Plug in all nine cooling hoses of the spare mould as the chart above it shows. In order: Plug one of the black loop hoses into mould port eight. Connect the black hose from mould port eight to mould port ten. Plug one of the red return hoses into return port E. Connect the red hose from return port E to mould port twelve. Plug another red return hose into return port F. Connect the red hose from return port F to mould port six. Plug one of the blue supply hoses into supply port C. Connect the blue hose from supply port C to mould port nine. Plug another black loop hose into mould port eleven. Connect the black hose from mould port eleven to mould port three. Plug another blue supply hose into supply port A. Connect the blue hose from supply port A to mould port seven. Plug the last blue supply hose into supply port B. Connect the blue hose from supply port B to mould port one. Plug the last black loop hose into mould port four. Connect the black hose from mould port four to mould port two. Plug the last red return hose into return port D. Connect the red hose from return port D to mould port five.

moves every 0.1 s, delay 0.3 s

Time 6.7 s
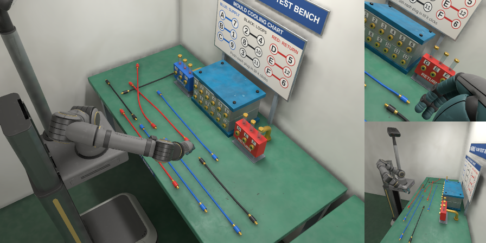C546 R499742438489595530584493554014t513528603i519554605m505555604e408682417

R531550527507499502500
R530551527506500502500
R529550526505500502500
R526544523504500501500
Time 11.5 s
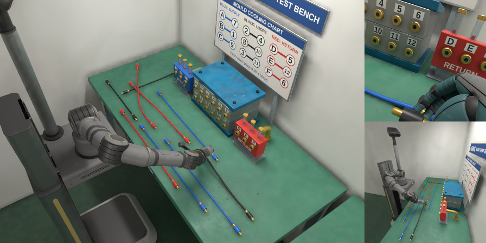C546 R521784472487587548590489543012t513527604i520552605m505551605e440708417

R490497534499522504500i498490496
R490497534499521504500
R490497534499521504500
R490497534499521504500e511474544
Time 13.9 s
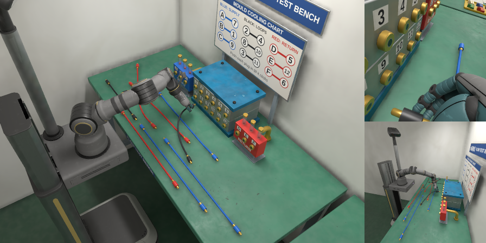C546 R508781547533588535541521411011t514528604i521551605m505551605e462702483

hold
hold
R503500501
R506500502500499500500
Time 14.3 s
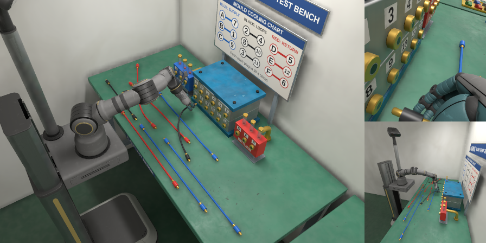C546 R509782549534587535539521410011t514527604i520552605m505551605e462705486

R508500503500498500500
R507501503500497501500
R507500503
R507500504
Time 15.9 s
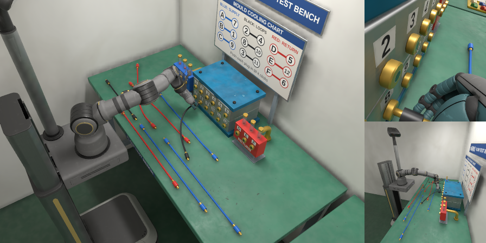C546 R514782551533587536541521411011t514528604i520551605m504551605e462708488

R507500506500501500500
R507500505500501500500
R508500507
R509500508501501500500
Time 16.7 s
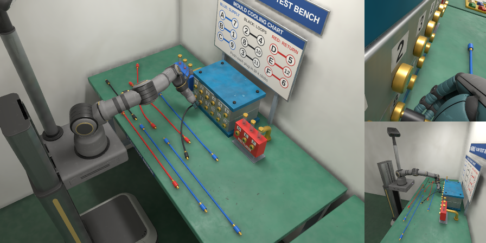C546 R516782553533588534538521410010t512529604i518552605m504552605e462710491

R508501507
hold
hold
R503500502501499499500
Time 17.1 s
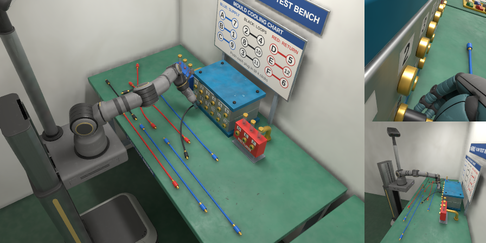C546 R517782553534588533536520409010t510531603i519553606m503554605e462714492

R500500499500500500500
R499500498
R499500498t503517493i499489496m501490496
Rt500506498i499496499m500497499
R500499499t499500500i499501500m499501500
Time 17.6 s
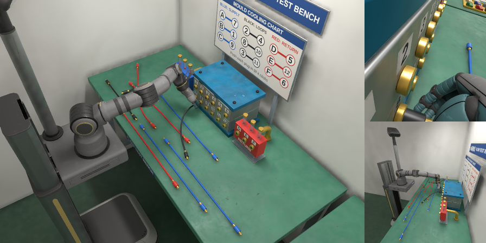C546 R516782553534588533536520409010t511531603i520553606m504553605e463713491

Rt499500500i499502500m499502500
Rt499499500i500502500m500503500
Rt499499500i500502500m500503500
Rt500494500i500505500m500506500
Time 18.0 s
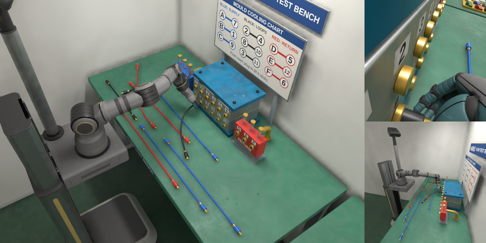C546 R516782553534588533536520409013t511528604i519554606m503554606e463713491

Rt501492500m501504500
Rm501502499
Rm501500500
R499498499t501498501m501499500
R496488495i500500499
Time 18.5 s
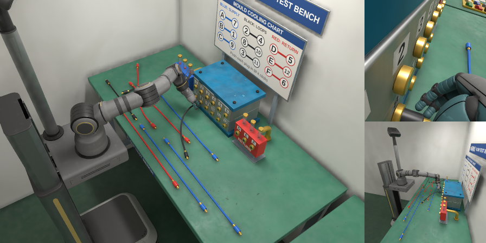C546 R516782553534588533536520409023t511524604i519559606m504560606e463713490

R493477492
R490469488
R489469487500501500500
R490480483499506500500
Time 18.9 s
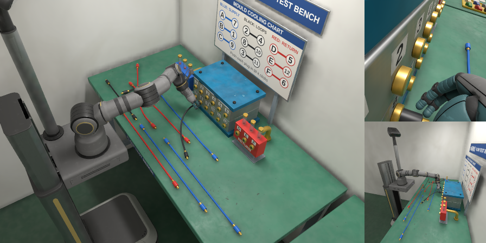C546 R516781552534588533536520409027t512519605i519560606m505559605e463712490

R493493479498511499500
R494503474497517499500
R494505472497520498500
R494505472497522498500
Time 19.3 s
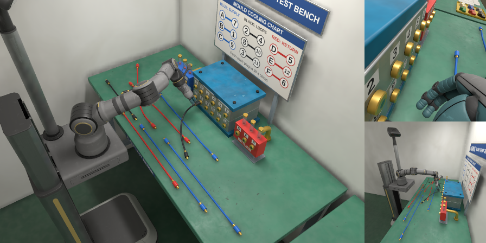C546 R512771548535588532534520408027t512519605i519560605m505559605e463705484

R494504472497523499500
R495502473497523499500e500501502
R495501474496523499500
R495501475496523500500
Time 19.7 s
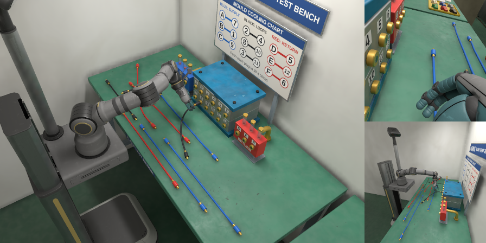C546 R510772538543588521513517402027t512519605i519560605m505559605e463704482

R495502475496523500500
R496503475496523500500e500502503
R496503476496523500500e499500504
R497502476497523500500e500501502
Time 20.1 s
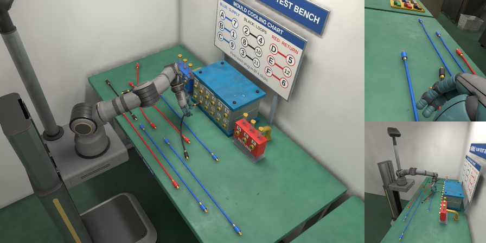C546 R508773528547588504484513402027t512519605i519560605m505559605e463705482

R496503476497522501500e502505499
R496504475496522501500
R496505475496522501500
R497506476497523501500
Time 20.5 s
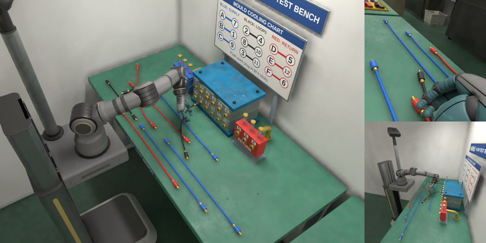C546 R506774520546588488460509409027t512519605i519560605m505559605e463706483

R497507475497523502500e503508496
R497507475497523502500e502505498
R497508475497523502500e503507497
R497509475497522502500e503509493
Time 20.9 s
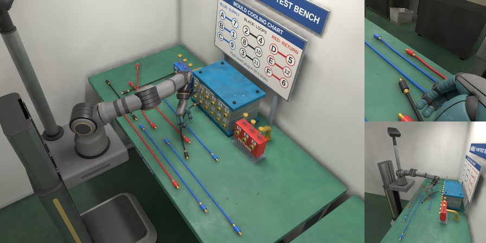C546 R505776509539587471434505425027t512519605i519560605m505559605e465709481

R497511474497522503500
R497513473497522503500
R497516473498522503500
R497516475498520502500
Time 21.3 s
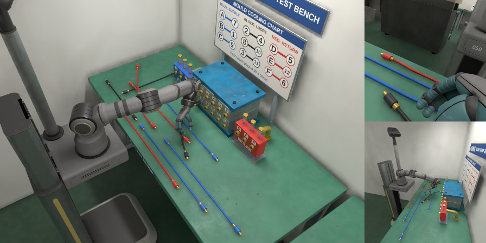C546 R503778501528587459417501444027t512519605i519560605m505559605e466711479

R498514479499516502500
R498509487499510501500
hold
R500501499
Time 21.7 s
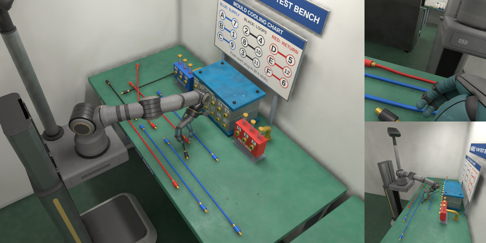C546 R501784490511586450404496472027t512519605i519560605m505559605e467717475

hold
hold
R502509493501498504500
R503519487502497508500e499511509
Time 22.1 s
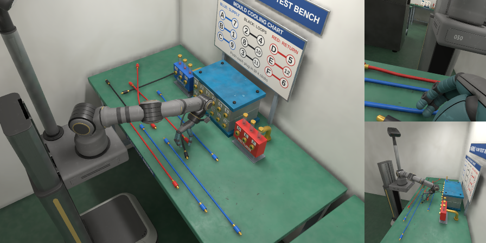C546 R501787487506586449402495481027t512519605i519560605m505559605e467719473

R503523485502497507500e499510512
R502520488e499504511
R501512492e499500507
R500505496e499498504
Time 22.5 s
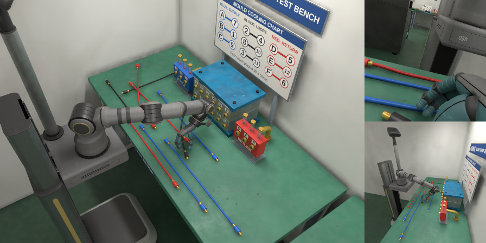C546 R501790485502586450403491479027t512519605i519560605m505559605e467722474

Rt499503500i501499501m500497500e500499502
Rt499505500i501493501m500495500
Ri500489500m500495500
R500503499500500501500t498504500i500493500m500495500
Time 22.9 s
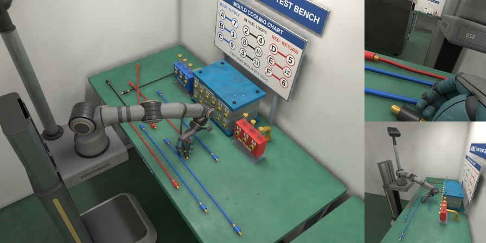C546 R502794482501587450403488477026t514521605i520560605m505559605e467723476

Rt498505500i500495499m500495500
Rt498500500i500499500m500495500
Rt498502499i499497499m500499499
Rt499508497i499494498m500498498
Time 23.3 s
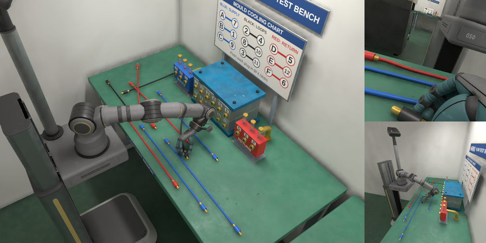C546 R501794482501587451403488477016t514524605i520552606m505554605e467722477

Rt500516495i498490497m499495498
Rt500520493i498489496m499493497
Rt500518494i498488496
Rm500495498
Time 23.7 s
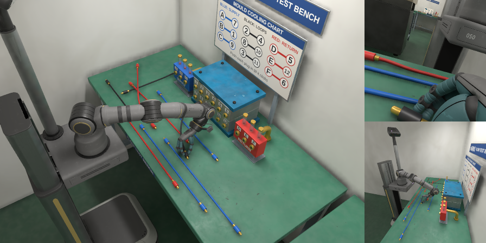C546 R502794482501587451403488477014t514525604i520552606m506552604e467723477

hold
Rt501516494i497487495
hold
hold
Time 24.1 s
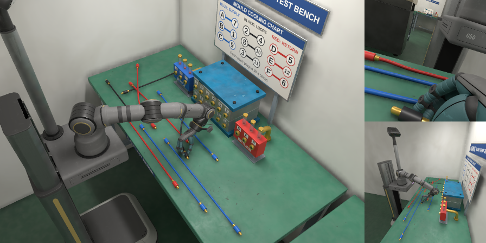C546 R502794482501587450403488477011t514528604i521552606m505551604e467723477

R500492500500498500500
R500481500501495499500
R501470503501489498500t502514495i498489496m500496499e500473489
R501467507501485497500t502511497i498490497m500498500
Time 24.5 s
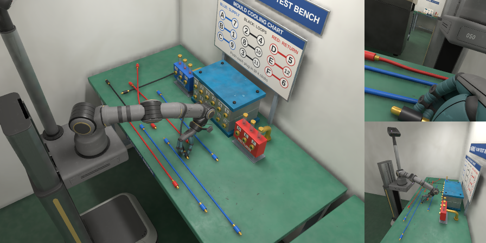C546 R502795482501587450403488478011t514528604i521552606m506551604e467723477

R503472513502481497500
R504478517502479497500
R505485520502478497500
R505488521503478497500
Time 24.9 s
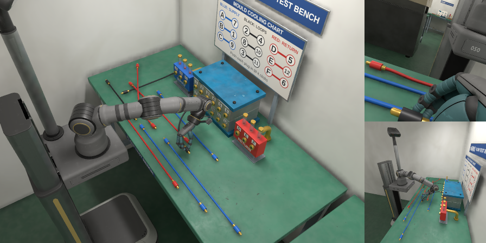C546 R502785483510587452407491464011t513527604i521551606m506551604e467715474

R506490520503478497500
R506490520503478497500
R506491520503478497500t503512496
R506491520504477498500
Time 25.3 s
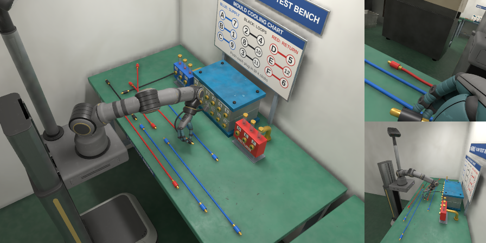C546 R505779491525588460420496440012t513527604i521551606m506551605e465707475

R506491519504477498500e497489496
R507492519504477498500e497490496
R508494520505478498500
R509495519505478499500
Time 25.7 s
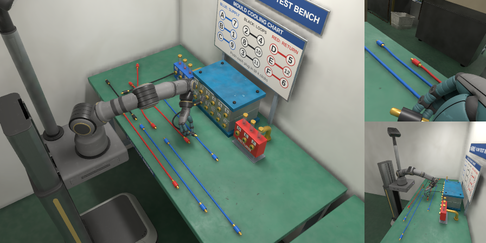C546 R507776498538588473440501420011t513527604i521551606m506551605e463702476

R510495519504478499500e499496493
R511496519504478499500e501499492
R511497520505478500500
R512498519505477500500
